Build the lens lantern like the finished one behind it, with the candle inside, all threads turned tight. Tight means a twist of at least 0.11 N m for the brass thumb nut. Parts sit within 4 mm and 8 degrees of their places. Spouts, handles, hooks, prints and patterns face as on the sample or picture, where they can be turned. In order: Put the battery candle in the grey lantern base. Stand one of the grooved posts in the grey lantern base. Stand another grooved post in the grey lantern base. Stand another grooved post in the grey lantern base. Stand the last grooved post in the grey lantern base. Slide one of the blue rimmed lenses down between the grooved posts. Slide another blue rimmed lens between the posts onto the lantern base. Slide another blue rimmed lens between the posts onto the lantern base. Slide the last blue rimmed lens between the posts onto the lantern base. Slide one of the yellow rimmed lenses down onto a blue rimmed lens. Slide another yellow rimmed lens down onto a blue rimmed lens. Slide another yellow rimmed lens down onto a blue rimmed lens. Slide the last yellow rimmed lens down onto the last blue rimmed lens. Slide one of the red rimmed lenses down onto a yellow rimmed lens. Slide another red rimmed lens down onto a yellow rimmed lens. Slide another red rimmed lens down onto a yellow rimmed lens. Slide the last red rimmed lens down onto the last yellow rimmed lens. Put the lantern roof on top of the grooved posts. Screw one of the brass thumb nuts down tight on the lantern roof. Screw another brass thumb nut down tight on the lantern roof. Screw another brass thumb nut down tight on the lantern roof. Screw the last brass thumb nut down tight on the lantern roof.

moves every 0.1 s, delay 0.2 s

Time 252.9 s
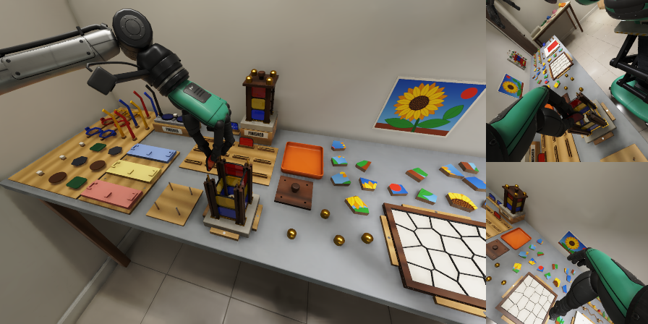C543 R602513296500600500513500599096t515488623i521606624m504606625r487607622l472604602e628526220 L482566321500600500404500527000t515461624i523447626m506446625r490458556l478458551e395528280 E509533

hold
hold
L501504499500496499500
L501508498500493499500
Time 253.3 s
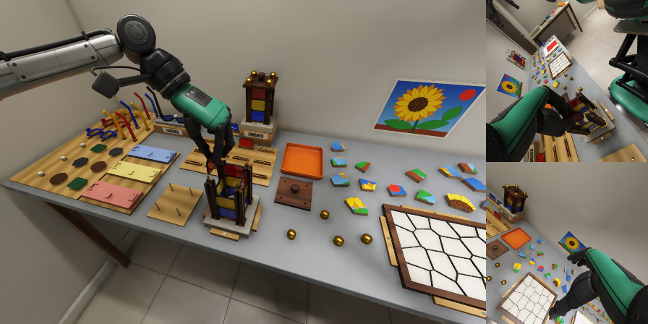C543 R602514296500600500513500599096t515488623i521606624m504606625r487607622l472604602e628526220 L482566321500600499404500527000t515461624i523447626m506446625r490458556l478458551e396529280 E509533

L501511498499494499500
L500511500500497499500
L500511500
L500510500
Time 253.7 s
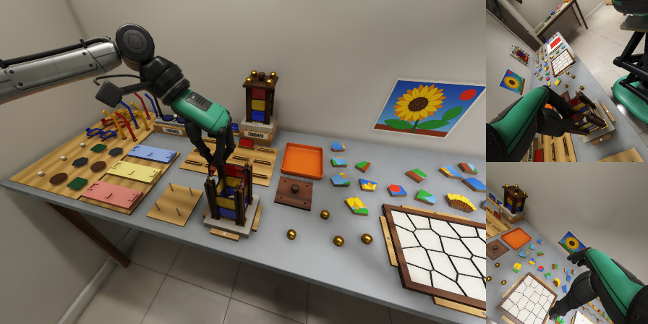C543 R602514296500600500513500599096t515488623i521606624m504606625r487607622l472604602e628526220 L483570321501600499402501520000t515461624i523447626m506446625r490458556l478458551e394530279 E509533

L500506500
hold
L500500500
hold
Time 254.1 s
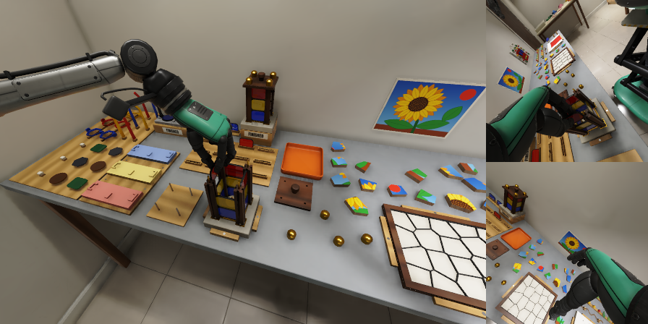C543 R602514296500600500513500599096t515488623i521606624m504606625r487607622l472604602e628526220 L483573321501600499402501520000t515461624i523447626m506446625r490458556l478458551e394531278 E509533

hold
L499507500t502491497i499506498r500499499
L499514500t501492498i499505498m500504498
L498517500t501493498m500503498r500499500
L499514500i499504498
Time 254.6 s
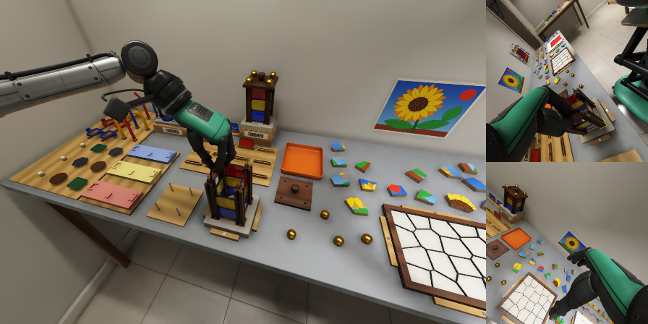C543 R602514296500600500513500599096t515488623i521606624m504606625r487607622l472604602e628526220 L483575321501600499402501520000t515461624i524447626m506446625r490457556l478458551e393532278 E509533

L499509499t501493498r500500501l501500501
Lm500502499
L500500500t501494498i499504499r500501501
Lr500501501l500501501
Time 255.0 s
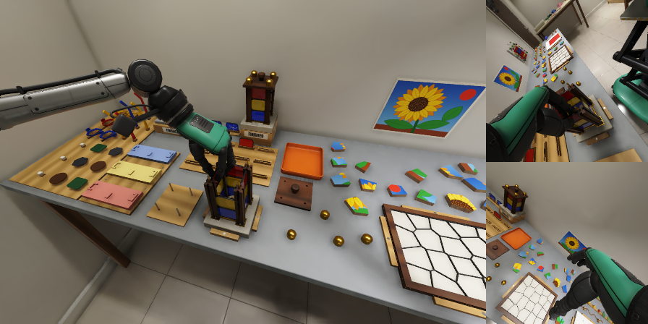C543 R602514296500600500513500599096t515488623i521606624m504606625r487607622l472604602e628526220 L482580321501600499402501520000t515462624i524447625m506446625r490457557l479458552e393534278 E509533

hold
Lr500500501
hold
Lt501497499i500502499m500501499
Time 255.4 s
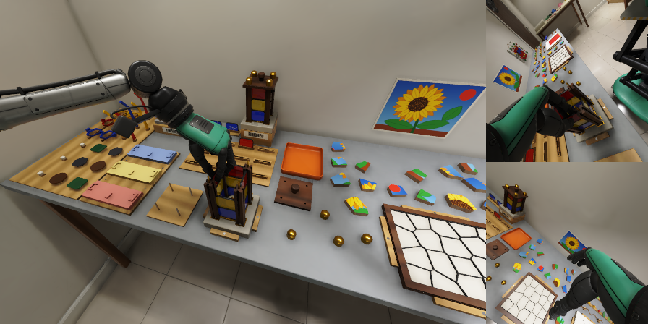C543 R602514296500600500513500599096t515488623i521606624m504606625r487607622l472604602e628526220 L482580321501600499402501520000t515462624i524447626m506445625r490458558l478459553e393534278 E509533

Lt500499500i500499500m500501500
Lt500501500m500499500r500500499
Lt500502500i500498500m500498500
Lt500502500i500498500m500497500
Lt500503500i500497500m500497500
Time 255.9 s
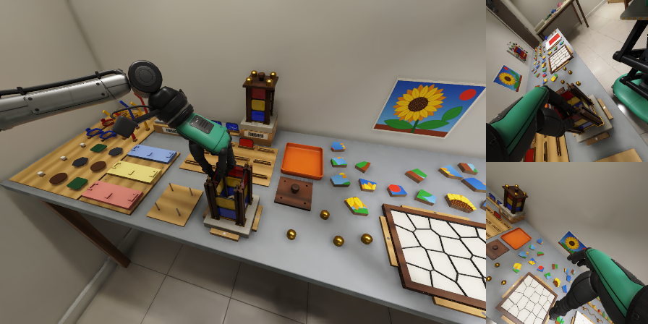C543 R602514296500600500513500599096t515488623i521606624m504606625r487607622l472604602e628526220 L482580321501600499402501520003t515463625i524446626m506445625r490458558l478459553e393534278 E509533

Lt500504500i500492500m500495500r500501502l500500502
Li500494500r500501504
Ll501502503
Ll501502503
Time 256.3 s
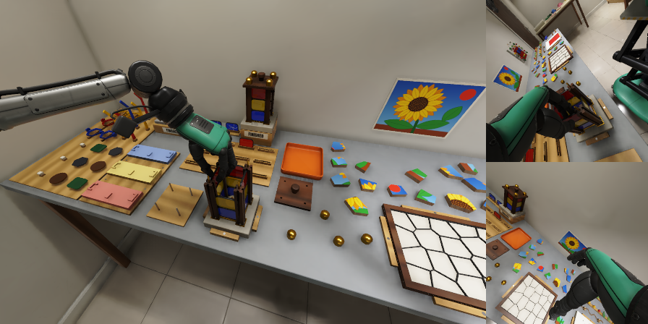C543 R602514296500600500513500599096t515488623i521606624m504606625r487607622l472604602e628526220 L482580321501600499402501520013t515467624i524439626m506439625r490459559l478459554e393534278 E509533

Lr500500502l501501503
Lr500500502
L500493500r500500502l500500502
L500482500r500500502l500500502
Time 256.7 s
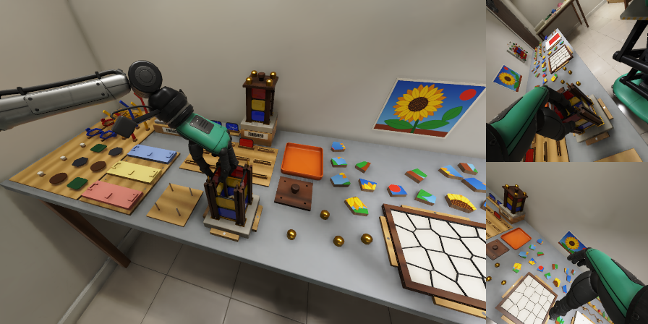C543 R602514296500600500513500599096t515488623i521606624m504606625r487607622l472604602e628526220 L482580321501600499402501520015t515468624i524438626m506438625r490459563l479461557e393534278 E509533

L501470500r500500502e502488501
L501463500e503484501
L503468506499496500500r500501501
L508481516499490499500r500501501
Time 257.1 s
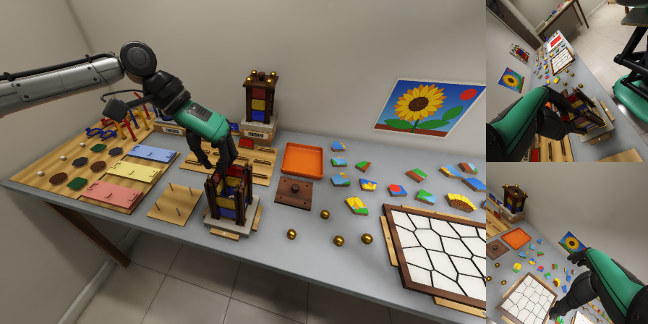C543 R602514296500600500513500599096t515488623i521606624m504606625r487607622l472604602e628526220 L482570321501600499402501520015t515468624i524438626m506438625r490459565l479461559e394530278 E509533

L514501529499483497500
L519514543500475496500
L521523552501469495500
L521526556502466494500e516501513
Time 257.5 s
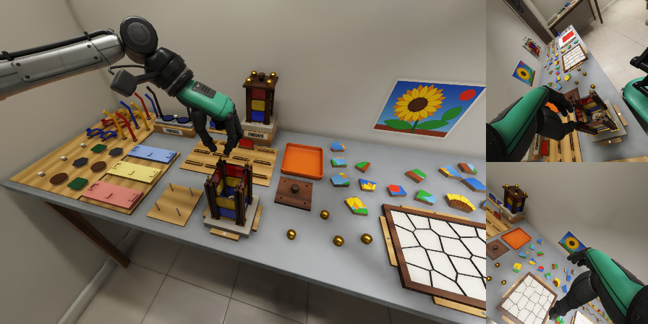C543 R602514296500600500513500599096t515488623i521606624m504606625r487607622l472604602e628526220 L488568332505600499400505498015t515468624i524438626m506438625r490460566l479461559e397529282 E509533

L518526556503465494500e517499513
L515526557504464494500e519497513
L513528557504463494500e524496515
L510529557505461494500e527500516
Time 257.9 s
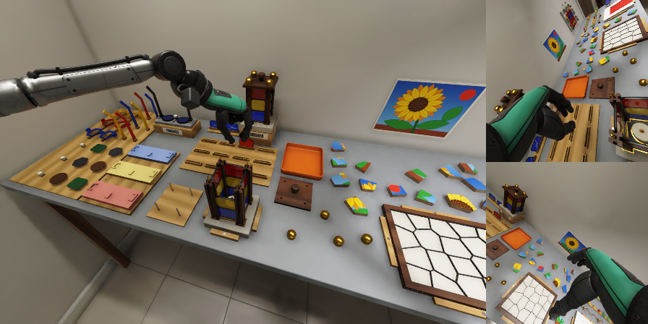C543 R602514296500600500513500599096t515488623i521606624m504606625r487607622l472604602e628526220 L496579358511599506417513446015t515468624i524438626m506438625r490460566l479461559e405529288 E509533

L507531554506460495500e529514517
L505532551507460496500e532525517
L504528544507464497500
L502527530506474498500
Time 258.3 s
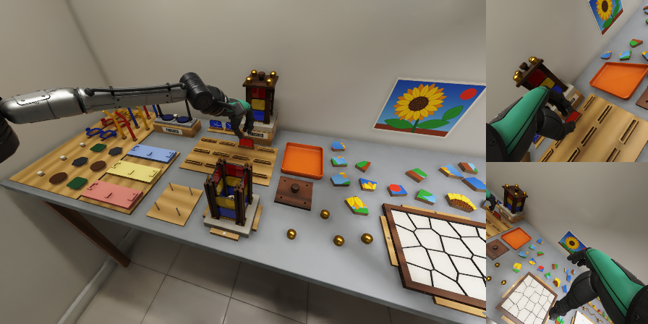C543 R602514296500600500513500599096t515488623i521606624m504606625r487607622l472604602e628526220 L497590378511598517452520414015t515468624i524438626m506438625r490460566l479461559e416533295 E509533

L500521516504485499500
L499511506503493500500
hold
hold
